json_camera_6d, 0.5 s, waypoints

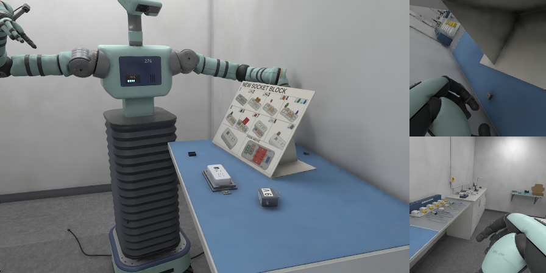R -536 -282 847, 70 70 14, 10 9 -99, 39, tips 13 4 104, 13 74 105, 6 37 62. L 350 -62 1168, 17 93 31, -20 -28 94, 13, tips 14 -21 90, 15 -56 92, 5 -37 63. Base. Camera 373, -1 -96 -28
{"right": {"position": [-0.536, -0.282, 0.847], "rotation": [0.709, -0.705, 0.006, 0.100, 0.093, -0.991], "gripper": 0.039, "thumb": [0.013, 0.004, 0.104], "index": [0.013, 0.074, 0.105], "middle": [0.006, 0.037, 0.062]}, "left": {"position": [0.350, -0.062, 1.168], "rotation": [-0.965, 0.223, -0.140, -0.201, -0.279, 0.939], "gripper": 0.013, "thumb": [0.014, -0.021, 0.090], "index": [0.015, -0.056, 0.092], "middle": [0.005, -0.037, 0.063]}, "base": [0.000, 0.000, 0.000]}

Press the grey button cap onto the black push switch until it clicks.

{"right": {"position": [-0.537, -0.282, 0.847], "rotation": [0.708, -0.707, 0.006, 0.101, 0.092, -0.991], "gripper": 0.040, "thumb": [0.013, 0.003, 0.105], "index": [0.013, 0.074, 0.105], "middle": [0.006, 0.037, 0.062]}, "left": {"position": [0.402, 0.046, 1.086], "rotation": [-0.845, 0.457, -0.280, -0.423, -0.248, 0.872], "gripper": 0.012, "thumb": [0.014, -0.022, 0.090], "index": [0.014, -0.056, 0.092], "middle": [0.005, -0.037, 0.063]}, "base": [0.000, 0.000, 0.000]}
